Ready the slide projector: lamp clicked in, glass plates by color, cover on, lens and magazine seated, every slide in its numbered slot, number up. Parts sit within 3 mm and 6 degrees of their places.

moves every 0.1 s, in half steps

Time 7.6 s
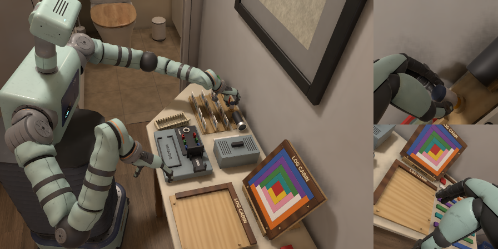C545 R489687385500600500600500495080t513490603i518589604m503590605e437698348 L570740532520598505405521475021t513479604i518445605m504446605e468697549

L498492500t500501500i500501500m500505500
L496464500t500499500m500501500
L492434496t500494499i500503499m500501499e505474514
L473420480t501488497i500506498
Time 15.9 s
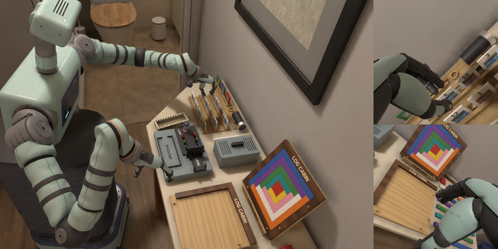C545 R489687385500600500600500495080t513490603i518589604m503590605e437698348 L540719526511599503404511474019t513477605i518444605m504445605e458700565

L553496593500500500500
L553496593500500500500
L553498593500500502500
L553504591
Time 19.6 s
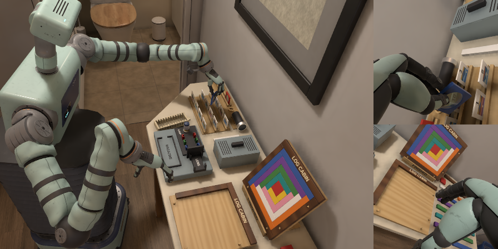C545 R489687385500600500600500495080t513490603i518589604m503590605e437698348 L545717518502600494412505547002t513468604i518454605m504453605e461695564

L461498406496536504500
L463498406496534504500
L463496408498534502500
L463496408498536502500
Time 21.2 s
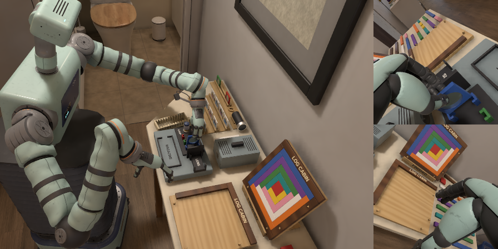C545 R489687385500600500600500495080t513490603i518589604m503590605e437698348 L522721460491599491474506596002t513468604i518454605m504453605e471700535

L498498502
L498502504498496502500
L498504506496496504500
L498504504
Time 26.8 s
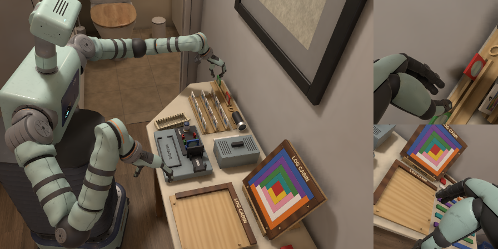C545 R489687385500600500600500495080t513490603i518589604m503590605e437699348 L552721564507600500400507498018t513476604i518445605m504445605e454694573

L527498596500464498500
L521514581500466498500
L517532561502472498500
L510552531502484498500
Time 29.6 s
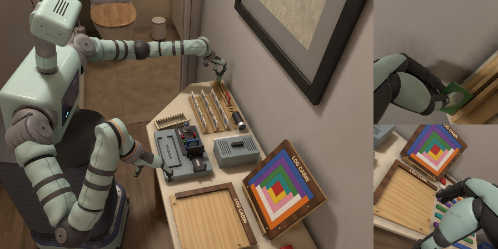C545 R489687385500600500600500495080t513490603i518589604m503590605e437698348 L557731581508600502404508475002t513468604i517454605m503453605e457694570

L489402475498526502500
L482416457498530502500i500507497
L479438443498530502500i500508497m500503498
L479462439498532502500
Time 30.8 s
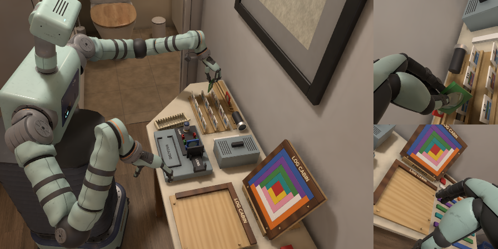C545 R489687385500600500600500495080t513490603i518589604m503590605e437698348 L543711536503600495409504542002t513468604i517455605m503453604e456694571

L466498398496532502500
L466498398496534504500
L466498396496534504500
L466498398498532502500
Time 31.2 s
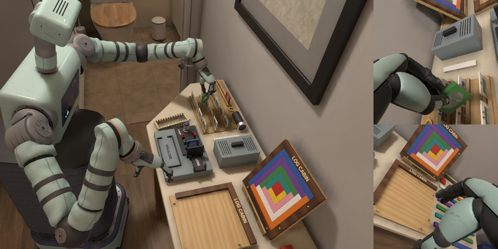C545 R489687385500600500600500495080t513490603i518589604m503590605e437698348 L535711511499600492424504565002t513468604i517455605m503453604e460696565

L466498400498532502500
L466496400496532502500
L466496400496534502500e525512443
L466498402496534502500
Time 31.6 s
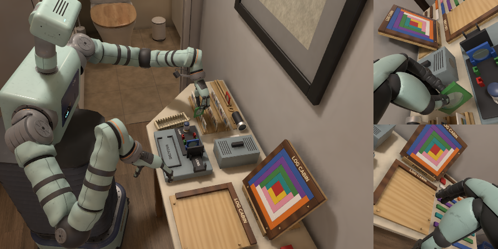C545 R489687385500600500600500495080t513490603i518589604m503590605e437698348 L527711489496600492442504582002t513468604i517455605m503453604e465698555

L467498406496532502500
L473506420498530502500
L477516439498530502500
L484538459496528502500
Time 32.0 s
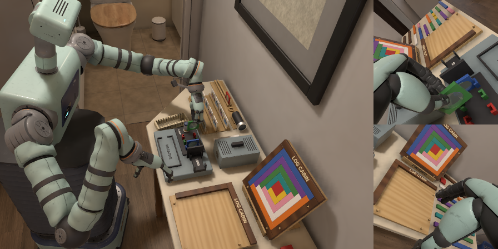C545 R489687385500600500600500495080t513490603i518589604m503590605e437698348 L522713471492599492464505593001t513468604i517455605m503453604e470699544

L489554475498522500500
L493536488498512500500
hold
L498498504500500500500
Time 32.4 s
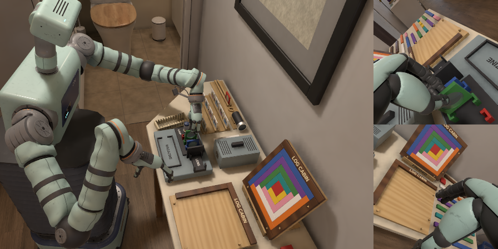C545 R489687385500600500600500495080t513490603i518589604m503590605e437698348 L520721467491599491474506596001t513468604i517455605m503453604e469702540

hold
hold
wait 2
L500496504
hold
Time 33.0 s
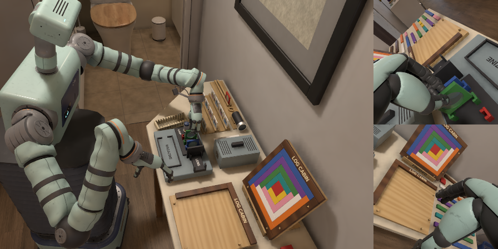C545 R489687385500600500600500495080t513490603i518589604m503590605e437698348 L521721468491599491473506596001t513468604i517455605m503453604e469702540

hold
hold
L498496502496498504500
L500496502494496508500
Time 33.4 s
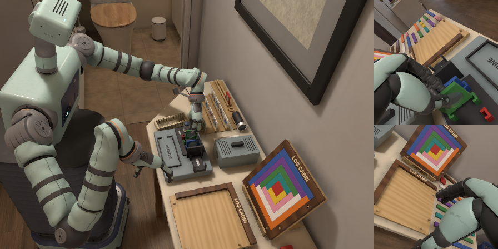C545 R489687385500600500600500495080t513490603i518589604m503590605e437698348 L521721468489599489472507596001t513468604i517455605m503453604e469702540

L500496502496498506500
hold
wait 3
L496498502
hold
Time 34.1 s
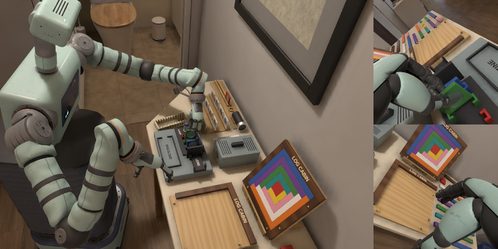C545 R489687385500600500600500495080t513490603i518589604m503590605e437698348 L521721468487598488472508596001t513468604i517455605m503453604e469703540

hold
hold
L498500500
L498502500
L500504502500500502500
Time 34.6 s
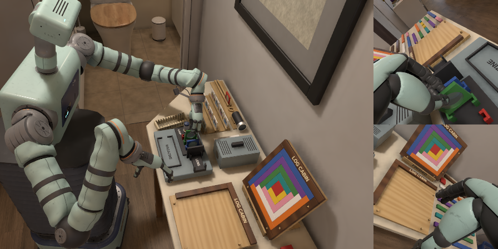C545 R489687385500600500600500495080t513490603i518589604m503590605e437698348 L521722468487598488472508596001t513468604i517455605m503453604e469703540

L500504502
L500504502
L502502502500500498500
L500504502500500496500
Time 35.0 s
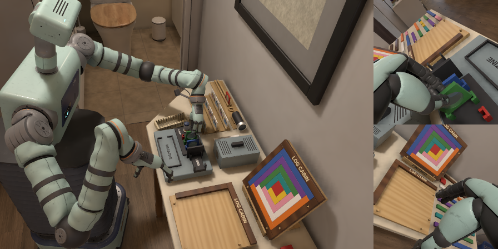C545 R489687385500600500600500495080t513490603i518589604m503590605e437698348 L521723468486598488472508596002t513469604i517455605m503453604e468703540

L496506500500500494500t500491497m500502500
L494502500500500494500
L496498502
hold
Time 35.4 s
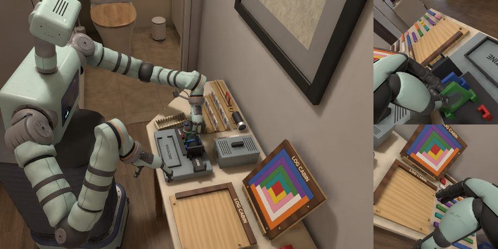C545 R489687385500600500600500495080t513490603i518589604m503590605e437698348 L521725468490599489472508596002t513468604i517455605m503453605e468705540

hold
L492510500505498488500
L486520497509496476500
L488512499507496482500
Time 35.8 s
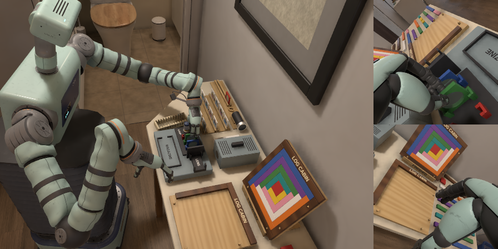C545 R489687385500600500600500495080t513490603i518589604m503590605e437698348 L520727467498600492471507595002t512468604i517455605m503453605e466707541

L494502502
L498500502
Lt500492498i500506498
hold
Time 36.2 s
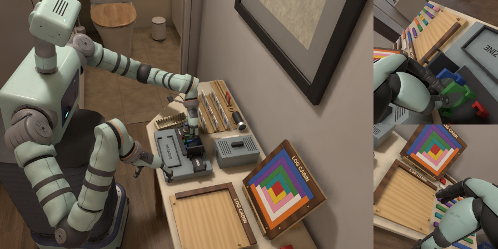C545 R489687385500600500600500495080t513490603i518589604m503590605e437698348 L520728467501600493471507595002t512469604i518455605m503453605e465708542

hold
Lt500496499i500503499m500501500
L498496502t500500499i499500500m500501500
Lt500501500i500499500m500499500
Lt500502500i500498500m500498500
Lt500502500i500498500m500497500
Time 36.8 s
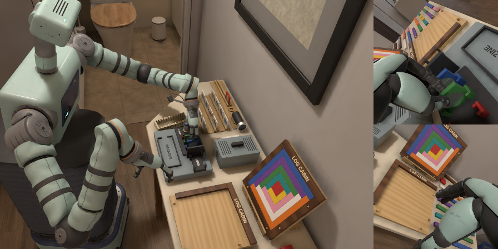C545 R489687385500600500600500495080t513490603i518589604m503590605e437698348 L520728467501600493471507595005t512470604i518453605m503452605e465708542

Lt500503500i500497500m500497500
L498496500t500504500i500494500m500495500
L500490502
L505470512500490500500e504494502
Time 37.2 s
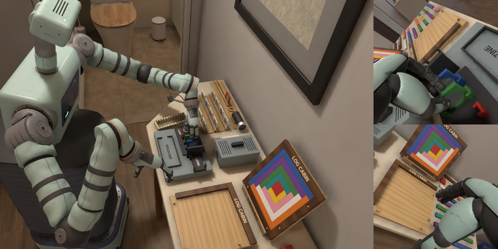C545 R489687385500600500600500495080t513490603i518589604m503590605e437698348 L520728467501600493471507595012t512473604i518449605m503448605e465707542

L511454525500480498500
L516462537500472498500
L523480547500468500500
L533492560500466500500
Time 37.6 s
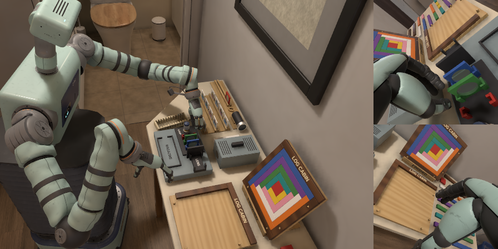C545 R489687385500600500600500495080t513490603i518589604m503590605e437698348 L524721475503600494452507588015t512475604i518447605m503446605e465705547

L540496572500464500500
L544498579500464500500
L544498579500464498500
L542498577500464498500
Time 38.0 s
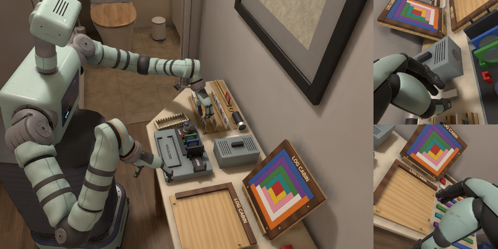C545 R489687385500600500600500495080t513490603i518589604m503590605e437698348 L534721491504600494430507571015t512475604i518447605m503446605e463704554

L542496579500466498500
L544496579500466500500
L544498577502464500500e500494506
L542498577502464498500
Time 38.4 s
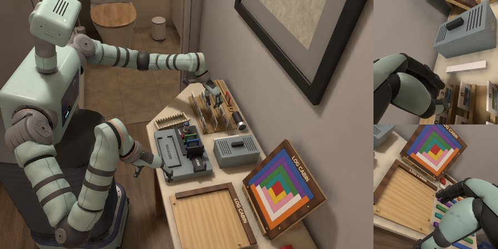C545 R489687385500600500600500495080t513490603i518589604m503590605e437698348 L544720508506600496414507550015t512475604i518447605m503446605e462702558

L542498577502464498500
L544496579500464498500
L544496577500464498500
L542496577502464498500
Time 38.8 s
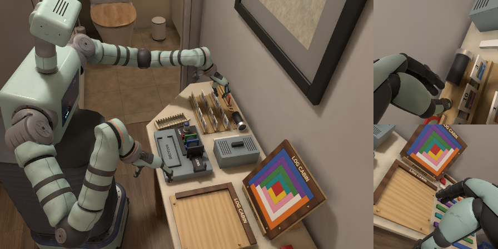C545 R489687385500600500600500495080t513490603i518589604m503590605e437698348 L554721526507600497404507525015t512475604i518447605m503446605e463699559

L540496572502464498500
L533500560502466498500
L527504546502466498500
L526522544502466500500
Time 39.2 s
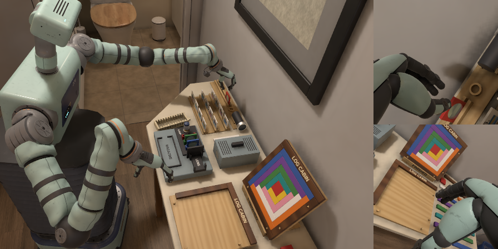C545 R489687385500600500600500495080t513490603i518589604m503590605e437698348 L562722539508600500400508499015t512475604i518447605m503446605e465696558

L524540543500466500500
L516554531500470498500
L507554514502474498500
L502532504502484498500
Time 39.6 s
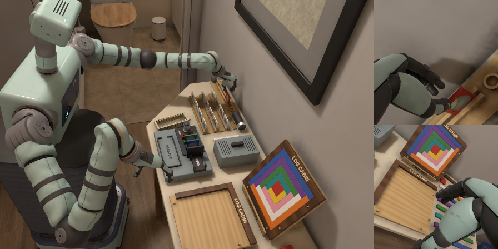C545 R489687385500600500600500495080t513490603i518589604m503590605e437698348 L566733547507600502403507476015t512475604i518447605m503446605e467697553

L498508500
hold
hold
hold
hold
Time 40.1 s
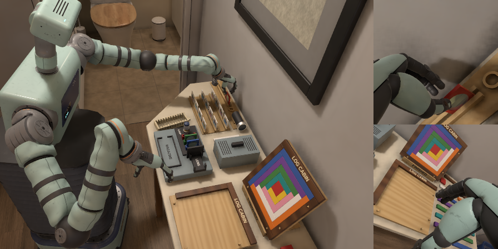C545 R489687385500600500600500495080t513490603i518589604m503590605e437698348 L566734547508600502404508474015t512475604i518447605m503446605e467698553

hold
L498496498
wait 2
L496496500
hold
L496502500
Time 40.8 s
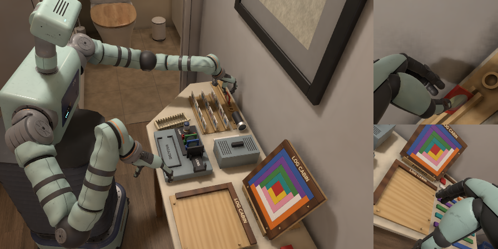C545 R489687385500600500600500495080t513490603i518589604m503590605e437698348 L566734546508600502404508474015t512475604i518447605m503446605e467698552

L496510500
L498512500
L498508500
L496502500
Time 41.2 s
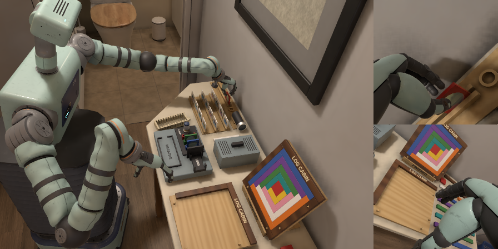C545 R489687385500600500600500495080t513490603i518589604m503590605e437698348 L566737546508600502404508474015t512475604i518447605m503446605e467698552

hold
hold
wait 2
L498498500t500495500i500505500m500505500
L498500500
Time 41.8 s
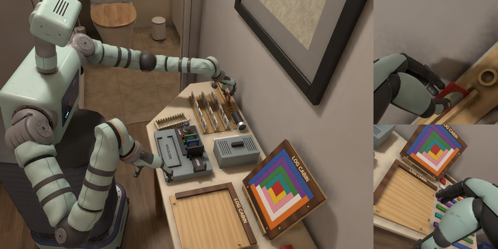C545 R489687385500600500600500495080t513490603i518589604m503590605e437698348 L566737546508600502404508474012t512473604i518448606m503448606e467699552

Li500506500m500506500
Li500502499m501501499
Lt501495499i500505499m501502499
Lt501500500i500501500m500501500
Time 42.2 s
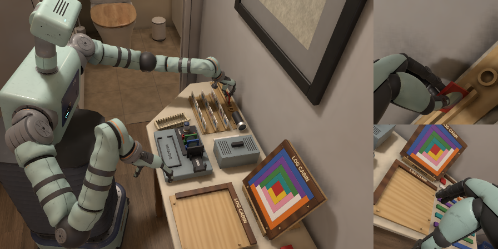C545 R489687385500600500600500495080t513490603i518589604m503590605e437698348 L566738546508600502404508474004t513469604i518453605m504452605e467699552

Lt501496499i500504499m500502500
L496490500t501493497i499506498m500503499
L496464500t501490496i499507497m500504498
L496436500500504500500
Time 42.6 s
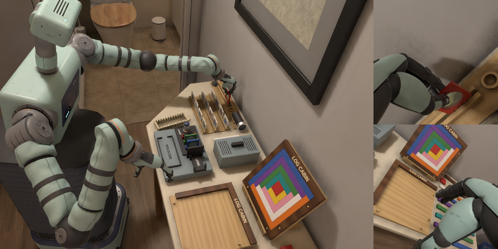C545 R489687385500600500600500495080t513490603i518589604m503590605e437698348 L566733546508600502404508475002t513468604i517454605m503453605e467698552

L494418496498516502500m500503499
L489412487498528502500
L476420471498534502500
L466434456498536502500
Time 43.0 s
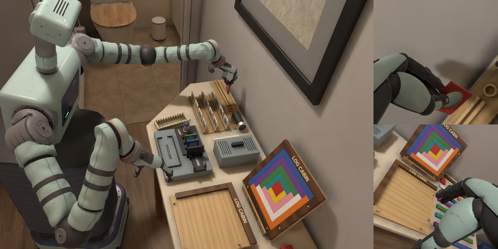C545 R489687385500600500600500495080t513490603i518589604m503590605e437698348 L563716541507600500400507495001t513468603i517454605m503453605e467693556

L468456456498536502500
L472476462496534502500
L468490458496534504500
L463494448498536504500
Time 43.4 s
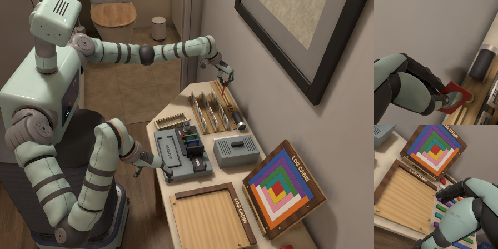C545 R489687385500600500600500495080t513490603i518589604m503590605e437698348 L557711533505600497402506518001t513468603i517454605m503453605e465694558

L456494435498536502500
L450496429496536502500t500492498
L448498425496536504500
L448500425498534504500
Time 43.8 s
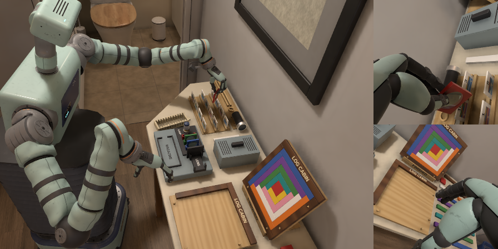C545 R489687385500600500600500495080t513490603i518589604m503590605e437698348 L546711516502600494412505547002t512468604i517454605m503453605e464697558

L448498427498536504500
L448498425496536504500
L450498425496536504500
L450498425496536502500
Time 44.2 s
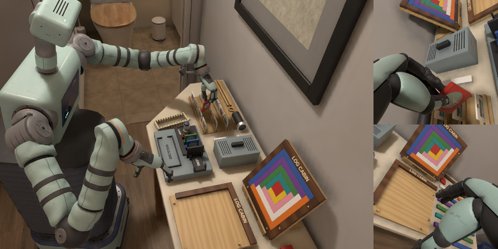C545 R489687385500600500600500495080t513490603i518589604m503590605e437698348 L536711502499600492425504566002t512468604i517454605m503453605e464700556

L448498425496536502500
L448498427498534504500
L452498429498534504500
L456500435496536502500
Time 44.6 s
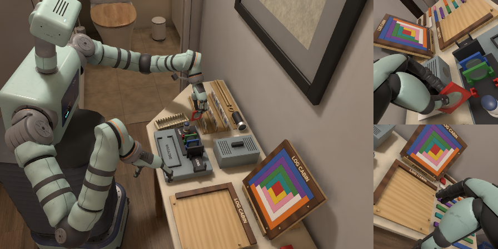C545 R489687385500600500600500495080t513490603i518589604m503590605e437698348 L524711484495600491448505585002t512468604i517454605m503453605e466701551

L461510446496534502500
L468522456498532504500
L480538471498530502500
L487548483498526502500
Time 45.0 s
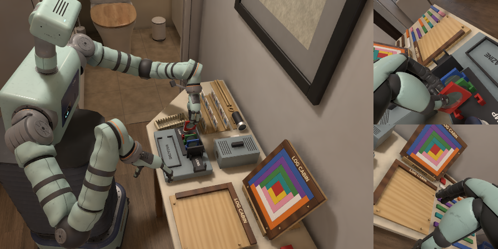C545 R489687385500600500600500495080t513490603i518589604m503590605e437698348 L519718475491599491470506595002t512468604i517454605m503453605e466704545

L492532494498514502500
hold
hold
hold
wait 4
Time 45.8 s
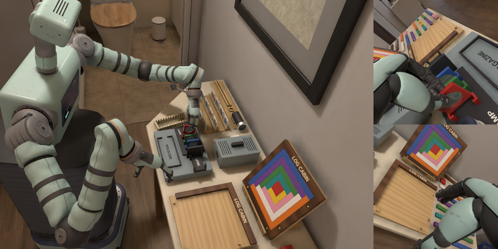C545 R489687385500600500600500495080t513490603i518589604m503590605e437698348 L518721475490599491473506596002t512468604i517454605m503453605e466706544

hold
L498500502500500498500
L498504502500500496500
L498506500500500496500
L498504500
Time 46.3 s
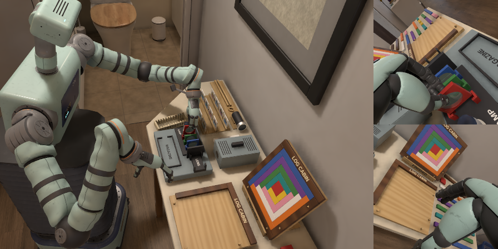C545 R489687385500600500600500495080t513490603i518589604m503590605e437698348 L519722475492599491473506596002t512468604i517454605m503453605e465707544

L500504502
L502504502e499506490
L500504502502500496500e496510492
L496506502502500494500
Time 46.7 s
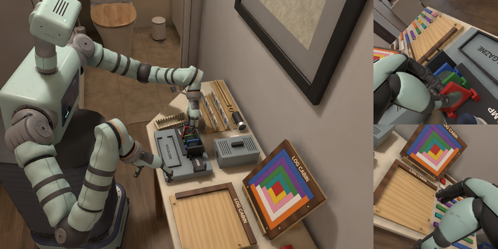C545 R489687385500600500600500495080t513490603i518589604m503590605e437698348 L519724475494599492474506596002t512468604i517454605m503453605e465708543

L494502500500500494500
hold
L498498502500500500500
hold
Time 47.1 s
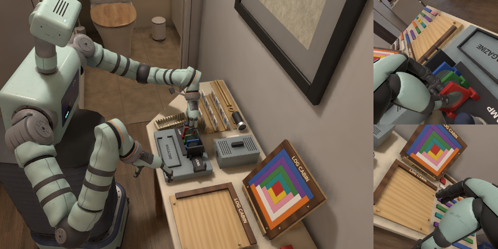C545 R489687385500600500600500495080t513490603i518589604m503590605e437698348 L519725475496600492474506596002t512468604i517454605m503453605e464709543

L498498502500500498500
L492508500503500488500
L486518497507500478500
L490514499505500484500
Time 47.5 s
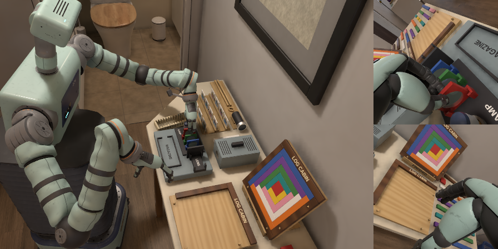C545 R489687385500600500600500495080t513490603i518589604m503590605e437698348 L518727475502600494474506596002t512468604i517454605m503453605e462712544

hold
L498500500t499491497
hold
hold
